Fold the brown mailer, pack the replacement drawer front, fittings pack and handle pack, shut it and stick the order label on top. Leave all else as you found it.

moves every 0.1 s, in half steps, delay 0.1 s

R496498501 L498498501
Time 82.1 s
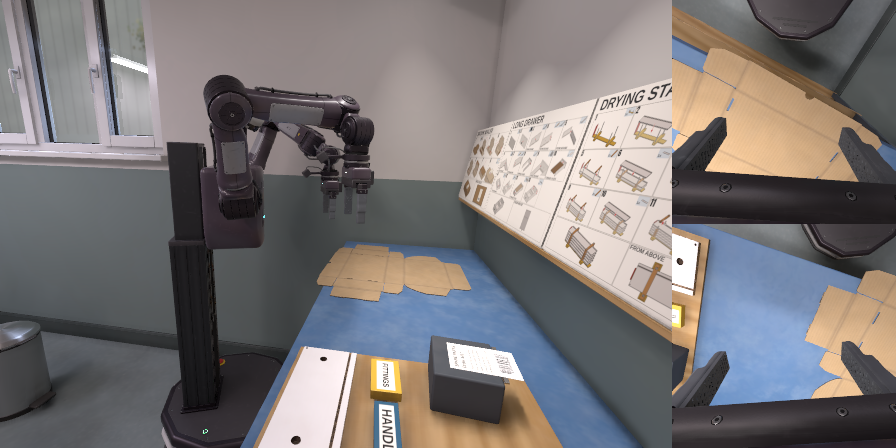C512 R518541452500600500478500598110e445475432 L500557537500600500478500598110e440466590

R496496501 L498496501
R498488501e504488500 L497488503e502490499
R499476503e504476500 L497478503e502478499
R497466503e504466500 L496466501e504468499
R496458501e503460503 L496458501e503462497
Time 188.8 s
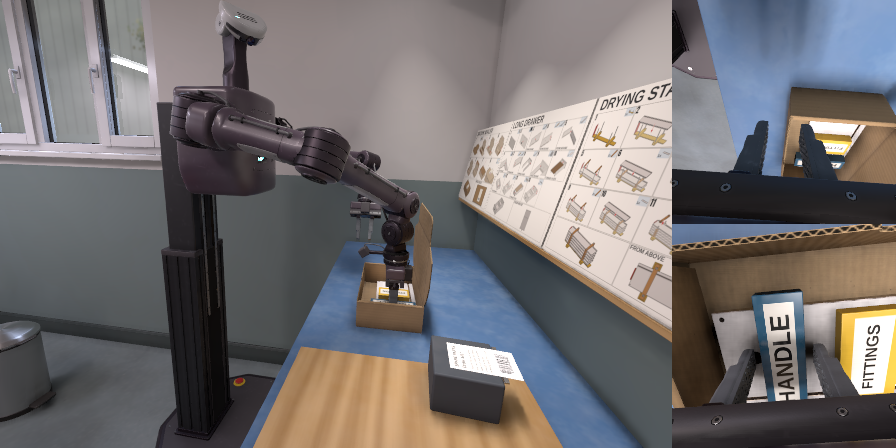C512 R547603450500600500516500599056e498501405 L532574520493591458599500483030e487499602

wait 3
R495500498
hold
R497498497
hold
hold
R485454499500500489500
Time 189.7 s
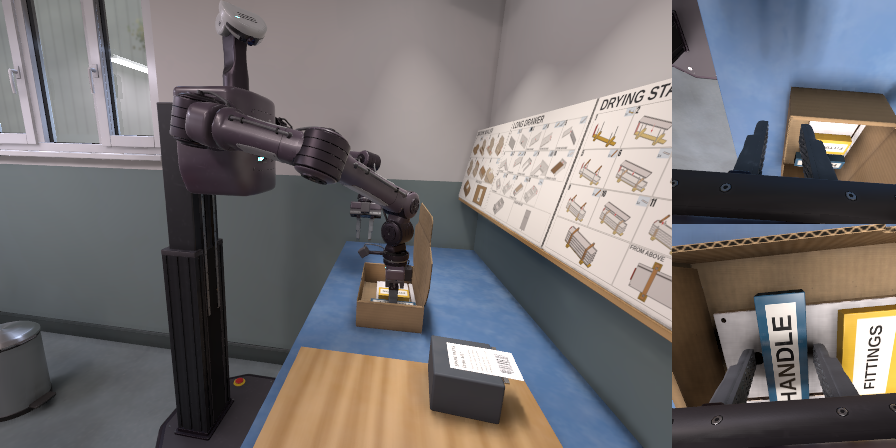C512 R547603450500600500516500599056e498501405 L532574520493591458599500483030e487499602

R473408502502496478500
R473390502505486475500
R478394504507474478497
R485400506505450485500e477446455
R489410506505428490500e480444463 L500500496
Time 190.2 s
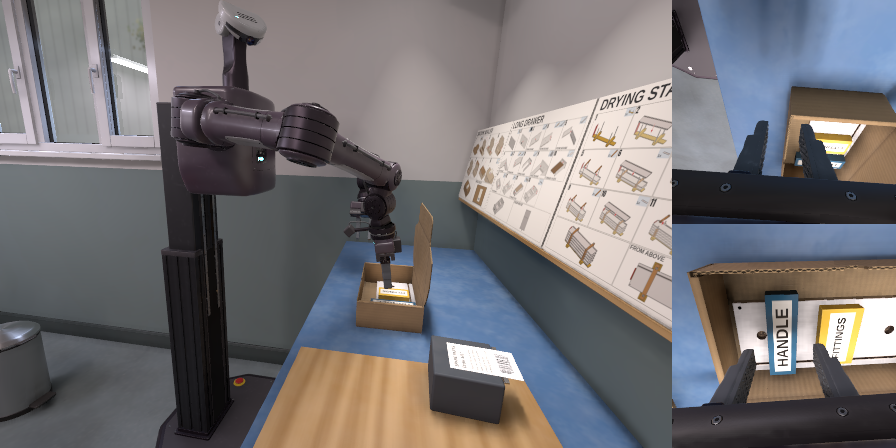C512 R542582450517598505505494600056e491491389 L532574520493591458599500483030e487499602

R490416508504420494497 L500502472496500500500
R491416505504420494500 L499506445490500502503
R493410505506420493500 L497510435488498502500
R497406503507422491500 L497514435488498502505
R508398504508430486500e484452491 L495516436487500500500
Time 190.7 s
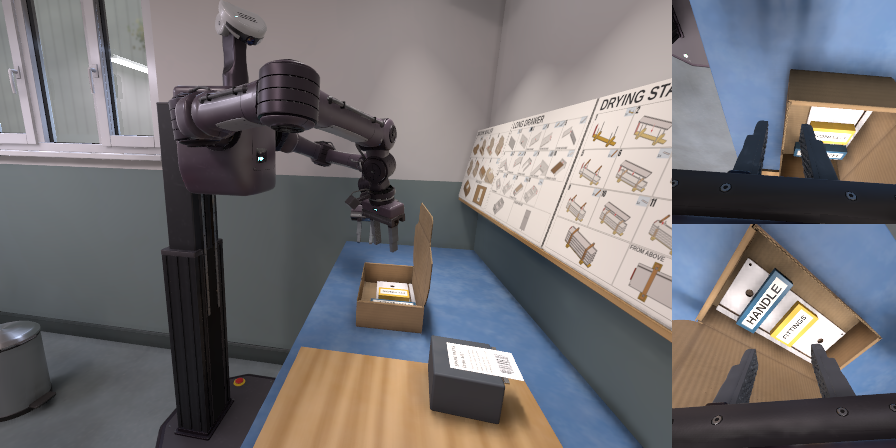C512 R541558452515596522437493577052e485478380 L533575510492588453599500484033e491502599

R525396504509436484500e489452500 L492520439487500500500
R549410505511440483500e503462514 L492526443492498501500
R569436507511444483500e520474531 L493532447494498500500
R590464507507460485500e539482554 L492536450496500500500
R597486509502478489500e547488568 L490536457496500501500
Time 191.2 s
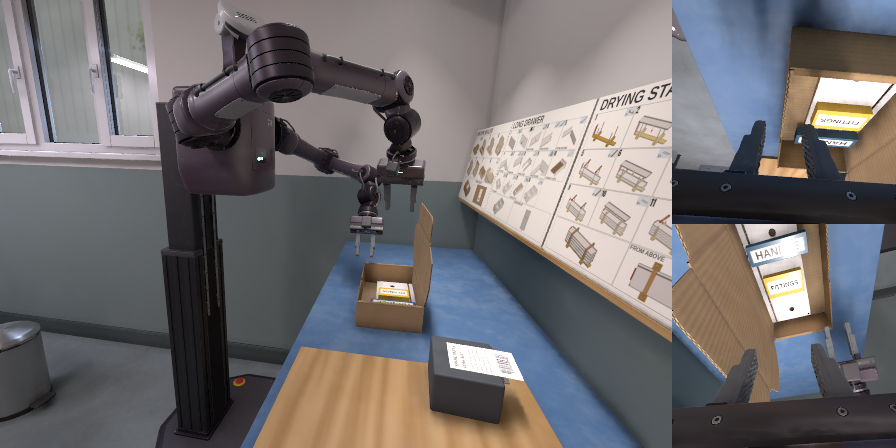C512 R551533454511592539403500526052e484467381 L531582494491583445599500484035e495510592

R562496507500490494500 L493522475
L495506493499500498500
hold
hold
hold
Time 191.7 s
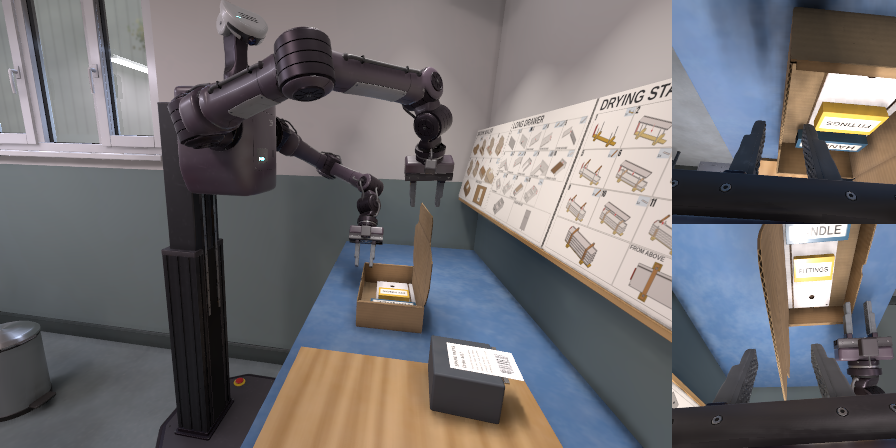C512 R565531455511591541401505516052e490465390 L530588488491582443599500484035e497513589

hold
R500504500 L502498499
R500504500 L502498499
hold
hold
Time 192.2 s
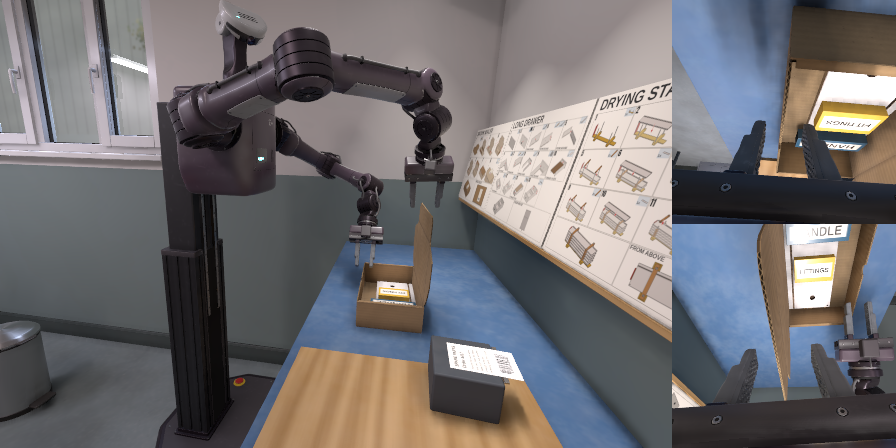C512 R565532455511591541401505516052e490465391 L531588488491582443599500484035e497513588

R498524511502500499488 L494520483500500500495
R500550523502500499478 L493542469500500500490
R503564526 L492552462
R504556522 L496546465
R499534515 L492528479
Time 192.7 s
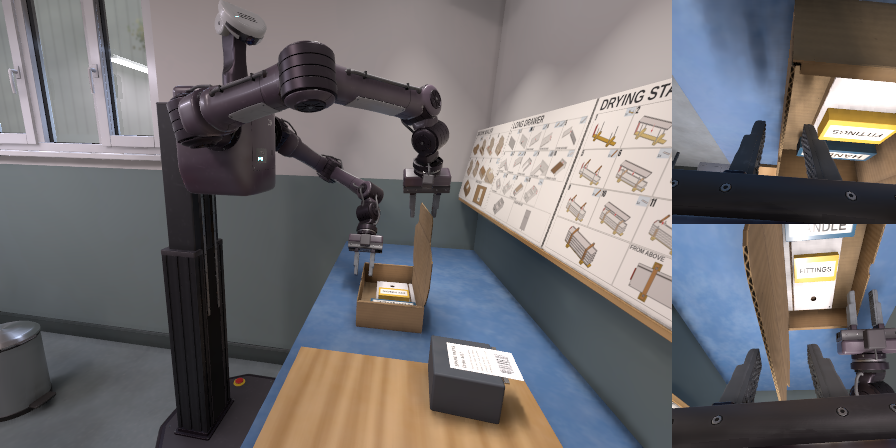C512 R566541459511590541401505516037e492470392 L530595482491582443599500484035e499518583

R496508506499500498500
L496498501
hold
hold
R499500498500500500470 L500498500500500500475
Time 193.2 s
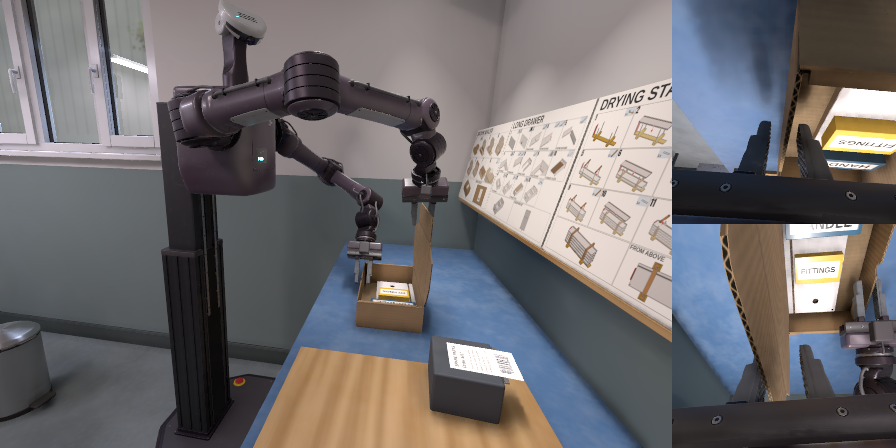C512 R566545461512590541401506516030e493472393 L529599480491582443599500484025e499520581

hold
hold
L497498499
hold
hold
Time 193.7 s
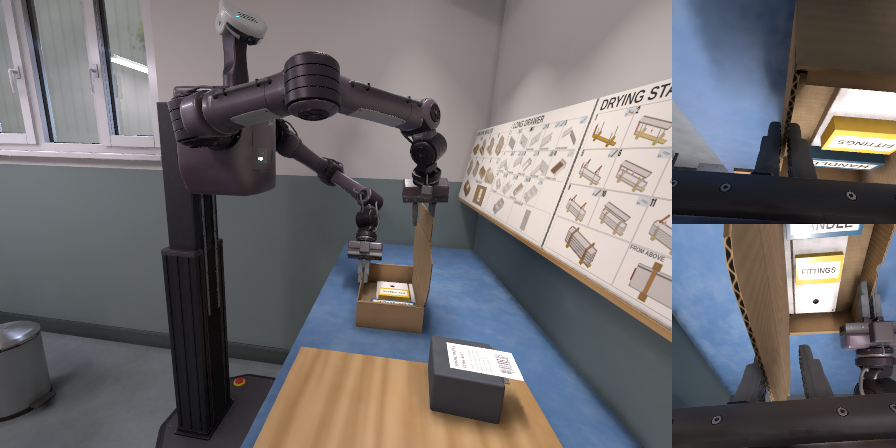C512 R566546461512590541401506516021e493472393 L529599480491582443599500484003e499520581

hold
hold
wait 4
R495496498 L495498498
hold
hold
